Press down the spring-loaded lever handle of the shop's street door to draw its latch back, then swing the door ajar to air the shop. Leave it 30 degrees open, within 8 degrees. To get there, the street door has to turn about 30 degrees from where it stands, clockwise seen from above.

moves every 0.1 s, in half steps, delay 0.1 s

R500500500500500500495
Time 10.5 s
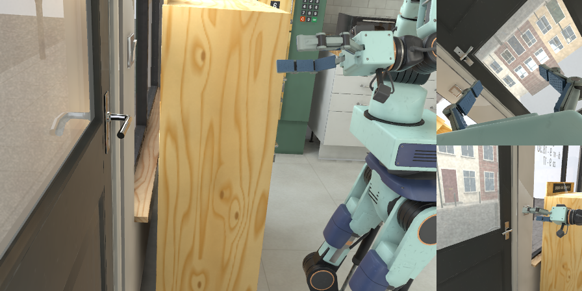C522 R535535449401508493503457410138e619456499

R494502502498502498500
R488506507496504494481
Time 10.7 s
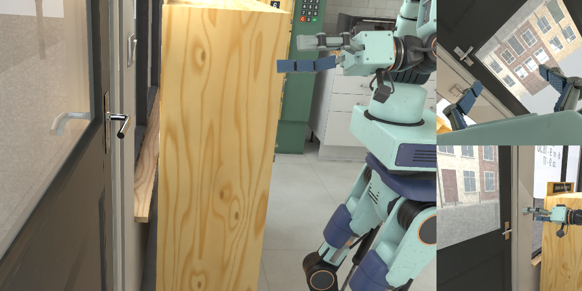C522 R534535449401508494502457410133e619456499

R473514514489508489500
R456520523483512481475
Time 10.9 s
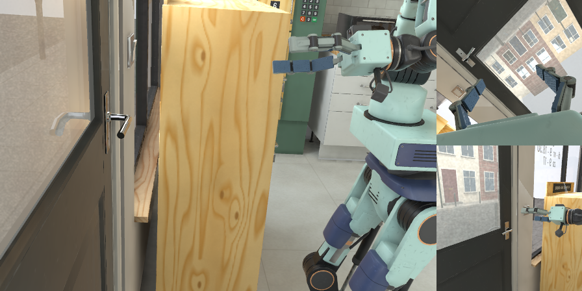C522 R532537450401511496498454411118e618456500

R442524530480516475500
R436524535480516475474
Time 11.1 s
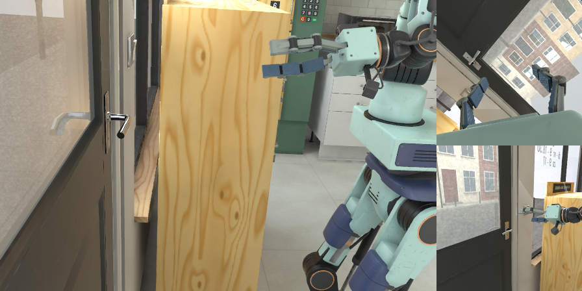C522 R525540453402520501488448416102e617456501

R433526537478516476500
R431528537478518474476
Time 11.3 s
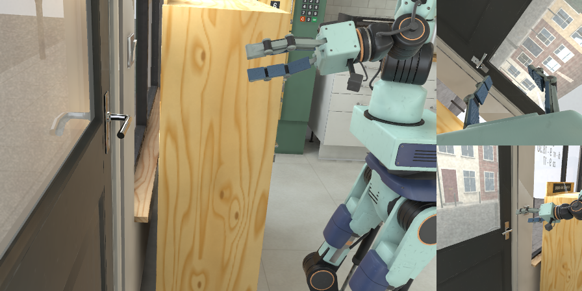C522 R518542457404529505478442421087e616456503

R429528537478518474500
R427528540478516474474
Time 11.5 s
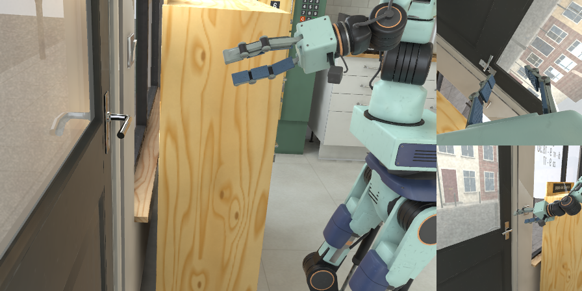C522 R510545461408539509467439428071e614456503

R427528542478516474500
R427528542478516474480
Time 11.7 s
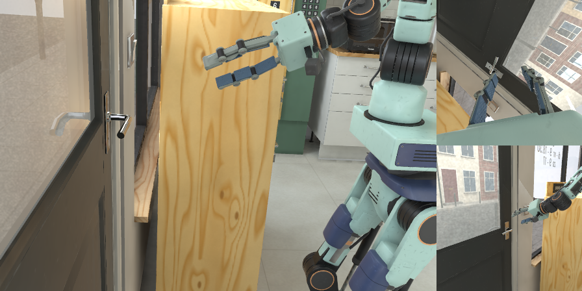C522 R504548465412546511459437434060e613456503

R429530539478518476500
R429530539478518476500
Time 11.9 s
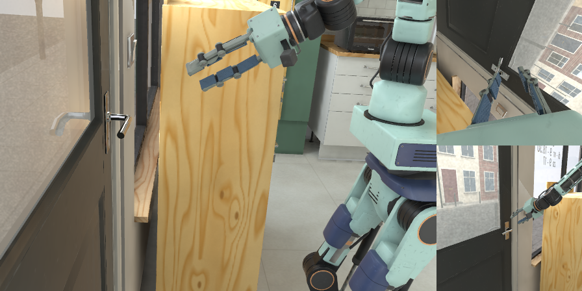C522 R497551469418556512449437442046e610457502

R429530537478518474500
R432530535478516474500
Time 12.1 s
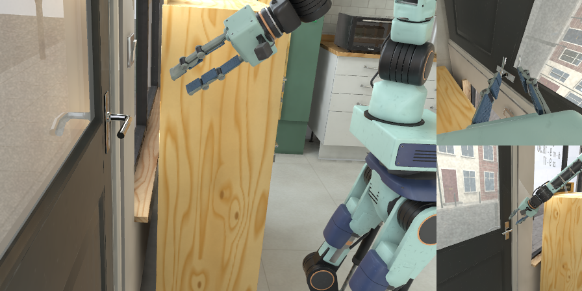C522 R489554473424564513439438451046e605458500

R436530533478516476500
R438530533476516476500
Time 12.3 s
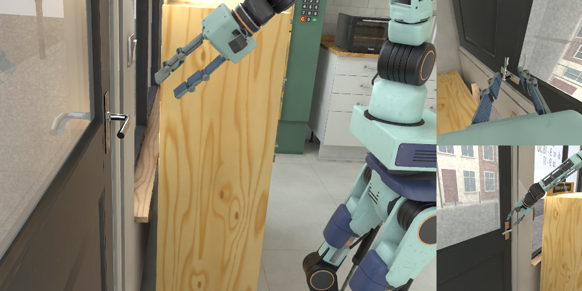C522 R480558477434574511428441463046e595461499

R442532528476516476500
R448532528476518474500
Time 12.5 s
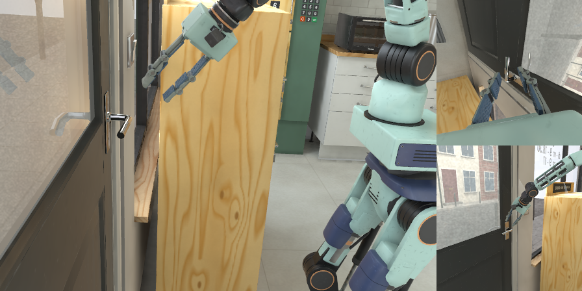C522 R474560480439579509423444470046e591462499

R453532522478518474500
R457532519478516476500
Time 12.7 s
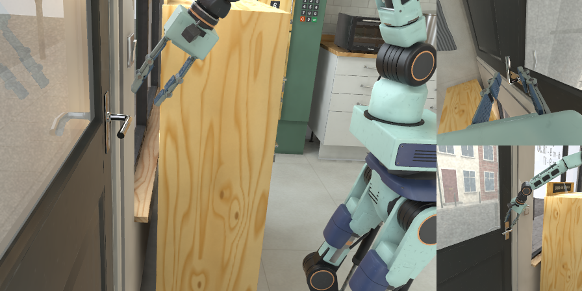C522 R468565483450587506414452483046e578468503

R465532515478516478500
R473528512478516478500
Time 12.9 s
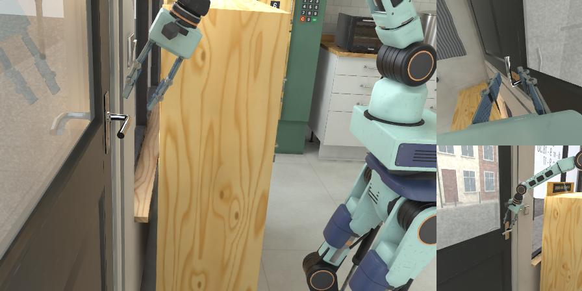C522 R464567484457590502410457490046e574470505

R480526505485512485500
R486524503491506493500
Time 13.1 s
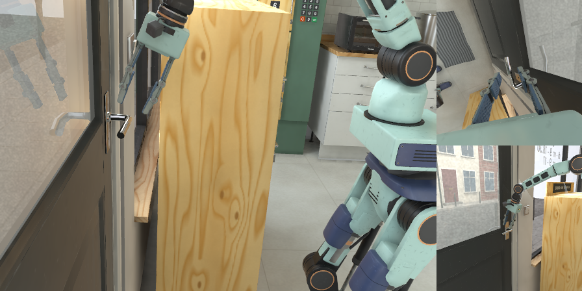C522 R461571486465594497406465499046e566476508

R494516500
R496506500
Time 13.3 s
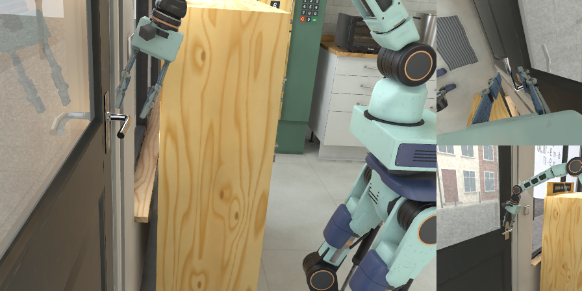C522 R460573486466594496406466500046e564477509

hold
R500500500
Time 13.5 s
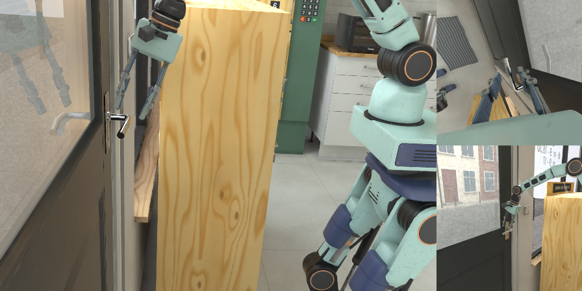C522 R460573486466594496406466500046e564478509

hold
R498508498
R494520494
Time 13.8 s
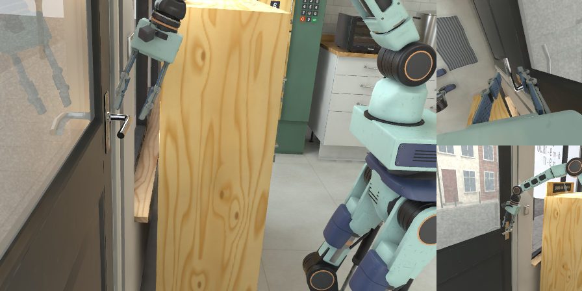C522 R460573486466594496406466500046e564478509

R487536493
R483548491
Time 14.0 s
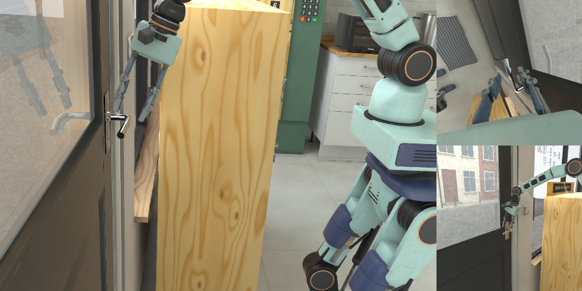C522 R460575485466594496406466500046e563479508

R481554493
R482550495500500500460
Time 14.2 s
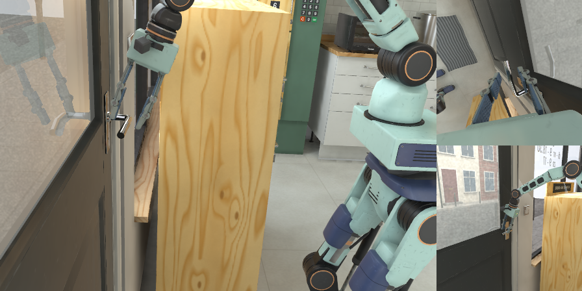C522 R457582484466594496406466500046e559483507

R486538497500500500460
R492524499500500500460
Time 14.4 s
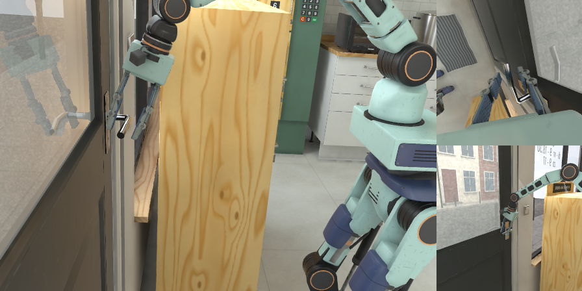C522 R455587484466594496406466500042e556486506

R496512500500500502463
hold
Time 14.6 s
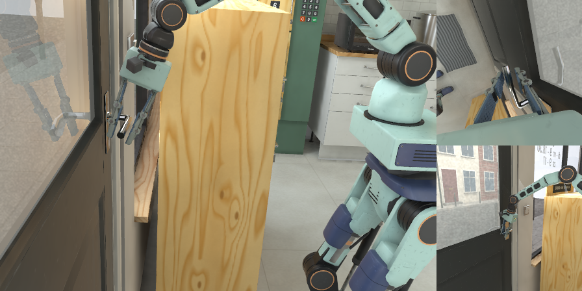C522 R455589483466594496406466500018e555487506

hold
hold
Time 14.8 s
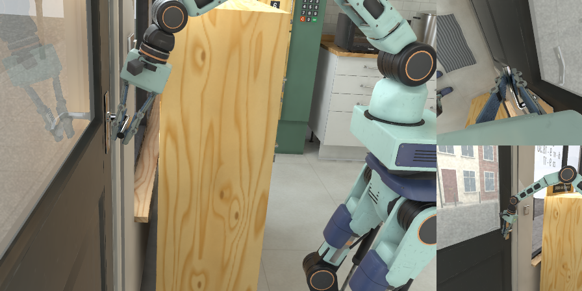C522 R455589484466594497406466501014e556487506

hold
R496508500510498499500
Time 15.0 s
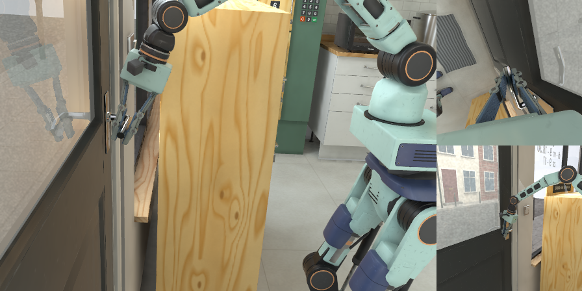C522 R455589484466594497406466501014e556486506

R496516502522498500500
R496526504532498502500
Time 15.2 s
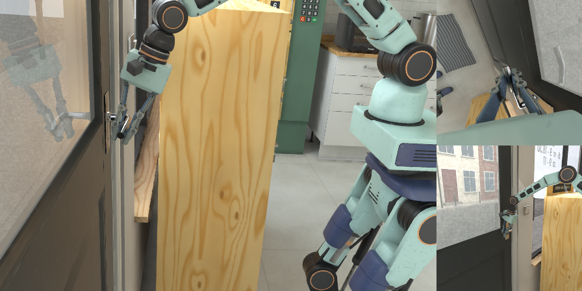C522 R455590484466594499406466500014e555487505

R496528506536498501500
R497530508538498501500
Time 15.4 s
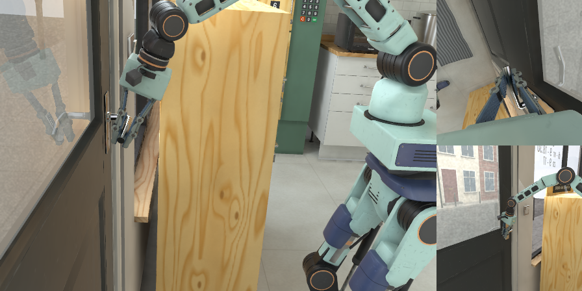C522 R455593484465593513406465495014e555491494

R497530510538496501500
R497530512540496499500
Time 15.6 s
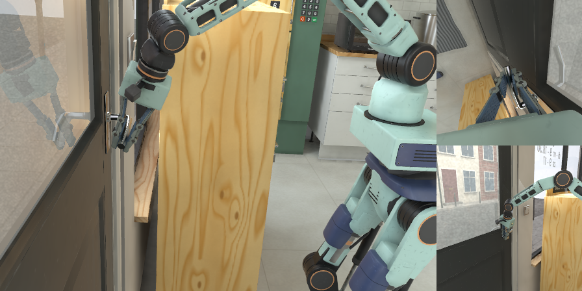C522 R455596485464590526407466491014e555495487

R497530514540496499500
R497528516538496499500
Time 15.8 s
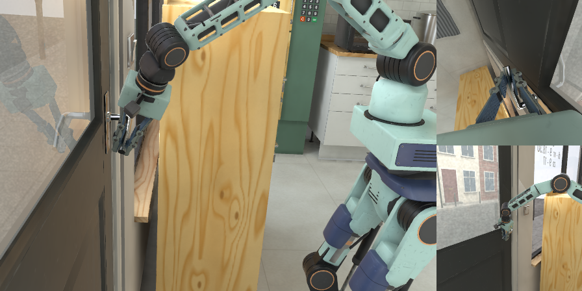C522 R455599487464584539407467486014e555501480

R497526516536498499500
R499522514530498500500
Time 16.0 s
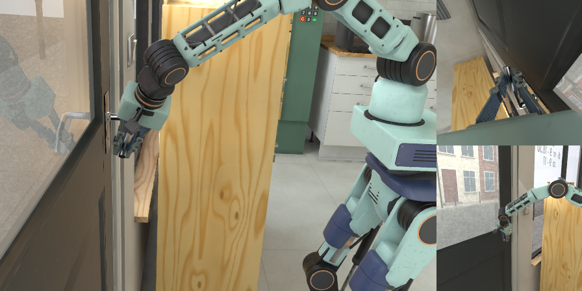C522 R455601488463580548407468482014e555504477

R505516510520498498500
R522512504510502497500
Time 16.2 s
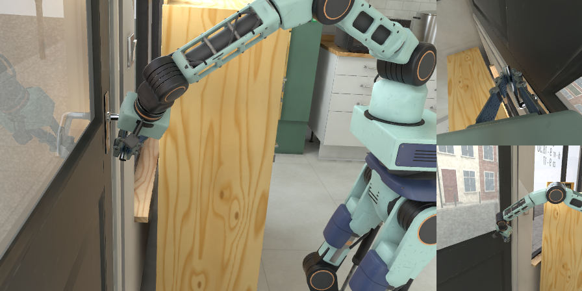C522 R455602490463573557407470478014e554509473

R544508499506504498500
R570508497504508498500e532476472
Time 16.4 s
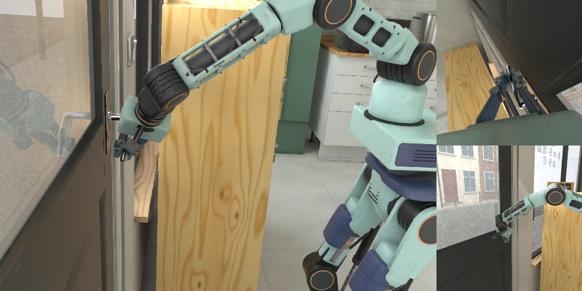C522 R457603490463572559407470478014e556508470

R586508494502512496500e540470471
R599506486496514496500
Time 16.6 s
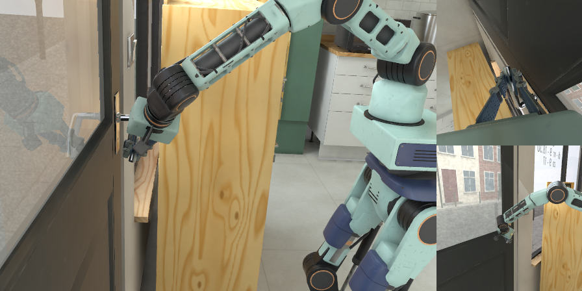C522 R464603489465571561406470482014e561505467

R605502480490514497500
R608498472484516497500
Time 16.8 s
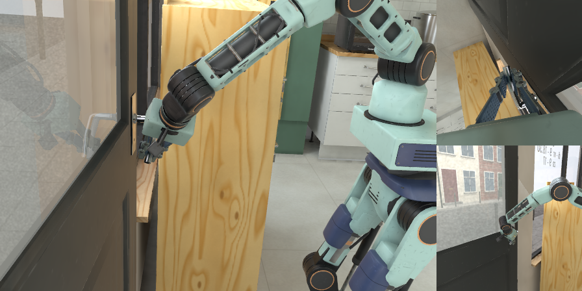C522 R472602489467572561406469486014e564502466

R606494468478514498500
R602492464476514500500
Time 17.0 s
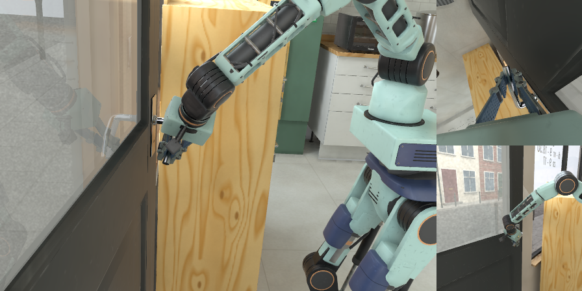C522 R486601485471576558405468496014e573491467

R601492462476514500500
R601492460478514500500
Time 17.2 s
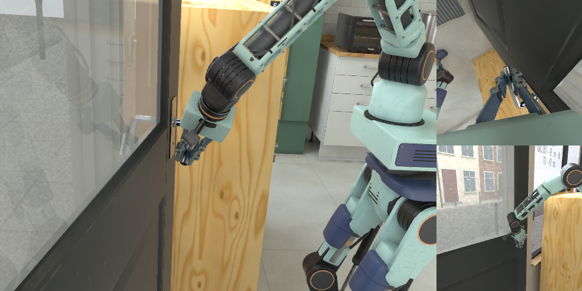C522 R494600482473580553406467502014e576487468

R601490456476514502500
R599490454476514502500
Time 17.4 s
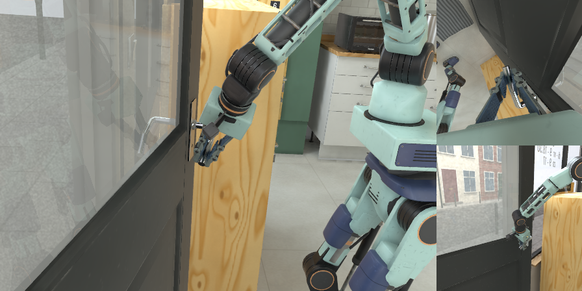C522 R507598477475585547407466513014e585478471

R597488453476512504500
R597488451476512504500
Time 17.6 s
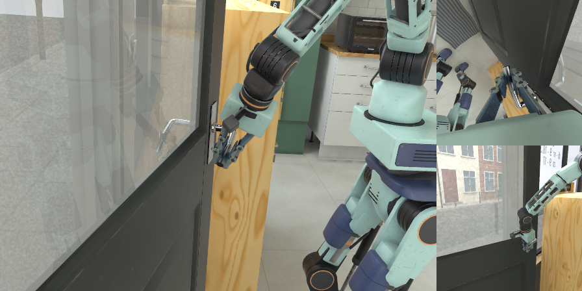C522 R517596473476588540409465522014e592473474

R596486449476512506500
R592486447476512506500
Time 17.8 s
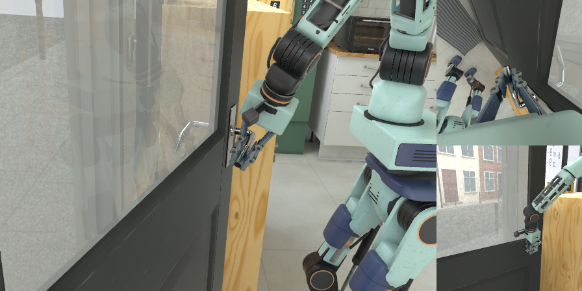C522 R524595469475590536411465528014e595470476

R584486449478510506500
R571486455479508508500
